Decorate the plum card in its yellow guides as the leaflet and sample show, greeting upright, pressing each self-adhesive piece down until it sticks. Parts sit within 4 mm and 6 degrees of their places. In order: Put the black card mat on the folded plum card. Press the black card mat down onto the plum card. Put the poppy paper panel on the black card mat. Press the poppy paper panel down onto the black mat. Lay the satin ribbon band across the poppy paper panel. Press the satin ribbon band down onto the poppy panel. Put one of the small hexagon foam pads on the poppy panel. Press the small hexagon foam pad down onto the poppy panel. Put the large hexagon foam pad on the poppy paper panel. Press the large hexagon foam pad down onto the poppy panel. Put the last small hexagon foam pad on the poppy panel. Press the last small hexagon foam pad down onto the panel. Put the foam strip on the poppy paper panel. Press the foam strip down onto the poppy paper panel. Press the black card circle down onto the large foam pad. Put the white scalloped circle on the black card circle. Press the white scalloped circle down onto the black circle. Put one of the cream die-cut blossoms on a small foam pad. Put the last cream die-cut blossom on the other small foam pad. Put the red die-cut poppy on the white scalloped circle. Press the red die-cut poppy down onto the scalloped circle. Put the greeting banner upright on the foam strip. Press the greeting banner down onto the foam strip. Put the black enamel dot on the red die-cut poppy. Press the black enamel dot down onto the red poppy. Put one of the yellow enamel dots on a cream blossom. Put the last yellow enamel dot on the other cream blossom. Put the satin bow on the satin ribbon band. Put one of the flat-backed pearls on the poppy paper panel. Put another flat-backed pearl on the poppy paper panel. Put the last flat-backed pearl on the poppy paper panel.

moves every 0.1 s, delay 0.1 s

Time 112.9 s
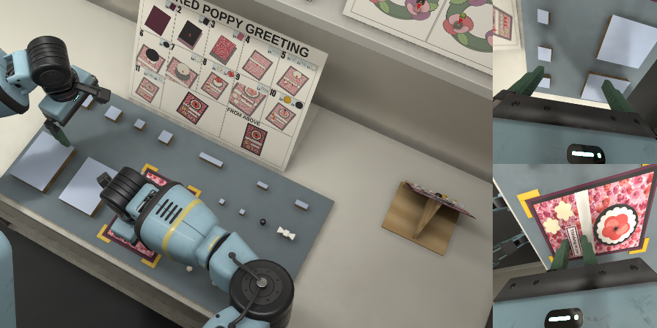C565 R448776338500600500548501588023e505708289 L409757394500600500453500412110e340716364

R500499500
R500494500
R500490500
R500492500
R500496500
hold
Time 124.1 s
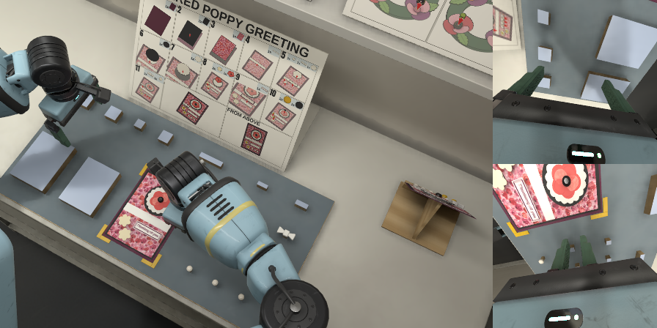C565 R475769341499600500547500588021e516702281 L409757394500600500453500412110e340717364

R539500474
R539500474
R538500474e519494466
R538500475e517493466
R536500477
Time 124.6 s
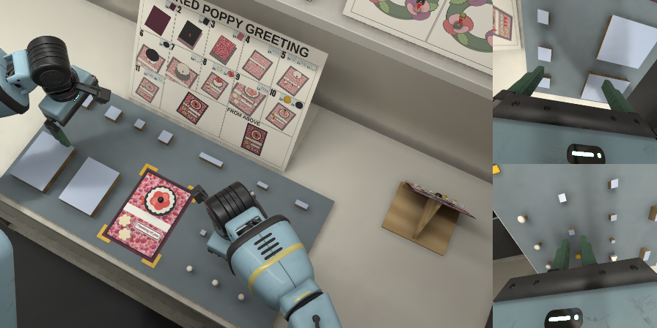C565 R496769327499600500547500588021e529701262 L409757394500600500453500412110e340717364

R522500485
R507500495
R500500500
hold
R500501500
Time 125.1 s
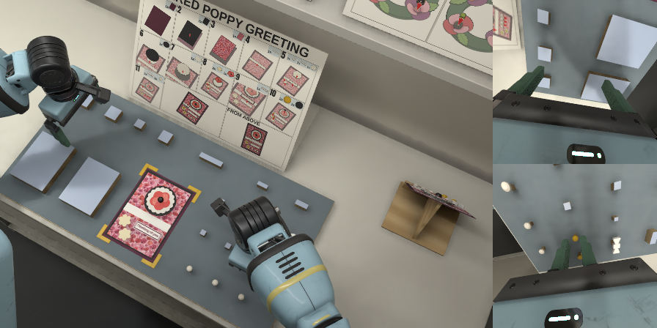C565 R503769322499600500547500588021e532699253 L409757394500600500453500412110e340717364

R501506501
R500511501
R499510501
R499505500
R500502500
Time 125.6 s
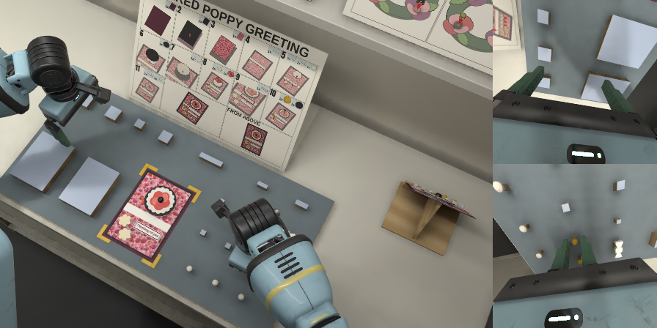C565 R503772323500600500547500588021e532701254 L409757394500600500453500412110e340717364

hold
hold
R500500500500500500488
hold
hold
hold
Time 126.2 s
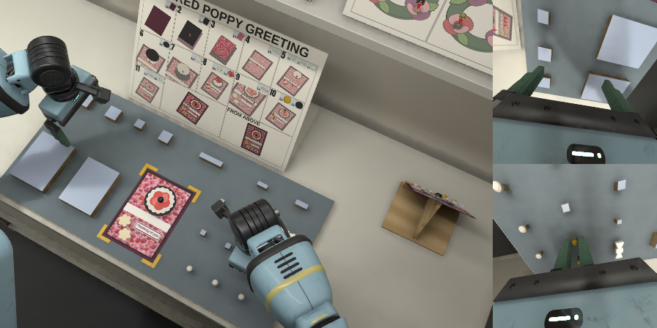C565 R503773322500600500547500588011e532701254 L409757394500600500453500412110e340717364

hold
R500500500500500500497
R500499500
R500493500
R497486501
R481489506
R464496511
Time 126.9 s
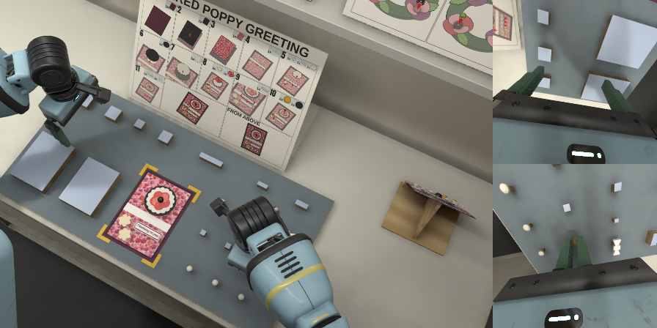C565 R502769323500600500548500588010e532700254 L409757394500600500453500412110e340717364

R455500514e487501531
R454500515e484500533
R454500514
R455500514
R455500514
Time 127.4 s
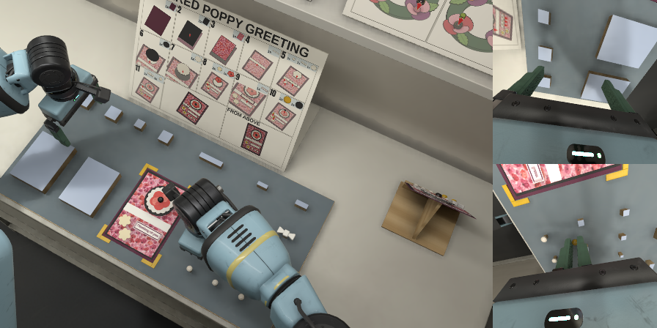C565 R478769330500600500547500588010e525701269 L409757394500600500453500412110e340716364

R455499515
R455500514e474502531
R454501514e471501531
R455500514
R455500515
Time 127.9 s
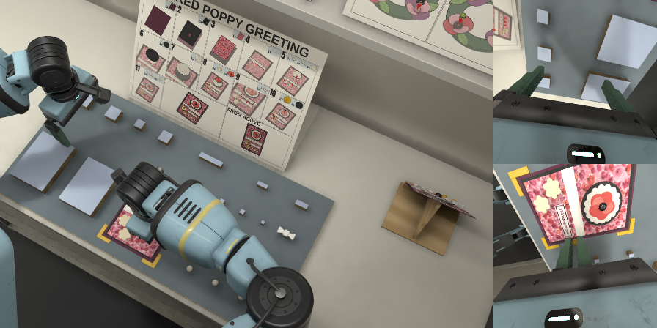C565 R454769338500600499547501588010e511703286 L409757394500600500453500412110e340717364

R455505515
R458509513
R473507508
hold
hold
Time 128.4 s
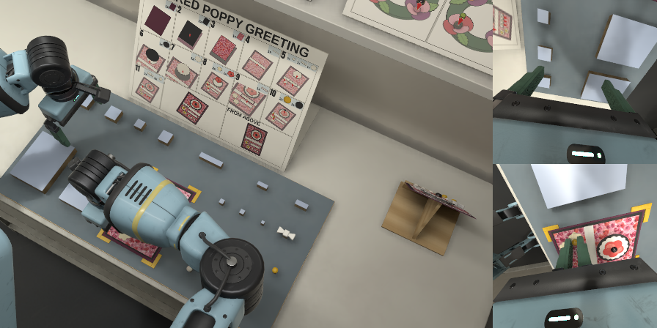C565 R434771344500600499547501588010e494707297 L409757394500600500453500412110e340717364

hold
hold
hold
R500506500
R500511499
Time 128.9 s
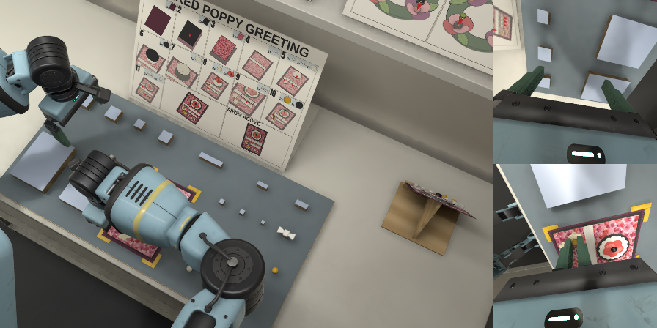C565 R435772344499600500547501588010e494707297 L409757394500600500453500412110e340717364

R500511499
R500507500
R500504500
R500504500
hold
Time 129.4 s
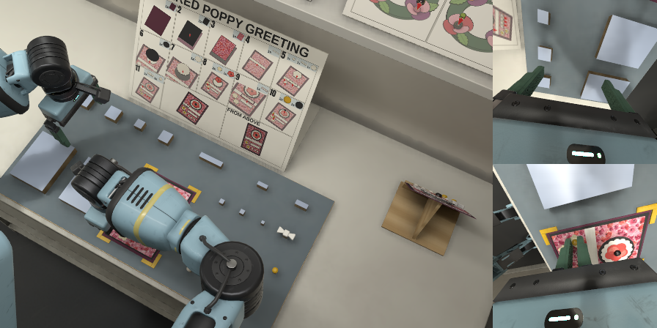C565 R435775344499600500548501588010e494709297 L409757394500600500453500412110e340717364

hold
R500502500
R500501500500500500506e500496501
hold
hold
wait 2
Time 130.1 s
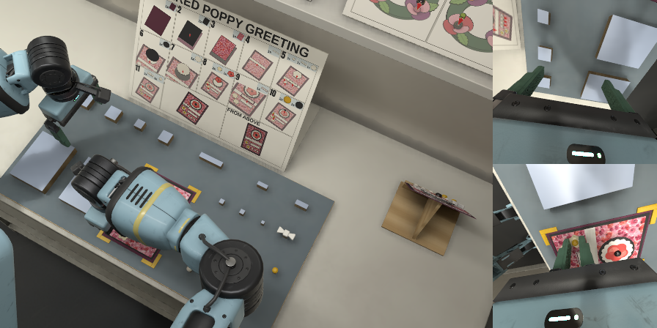C565 R435775344499600500548501588016e494708297 L409757394500600500453500412110e340717364

hold
R500498500
R500492500
R503486499
R519486494
R537489488500500500505
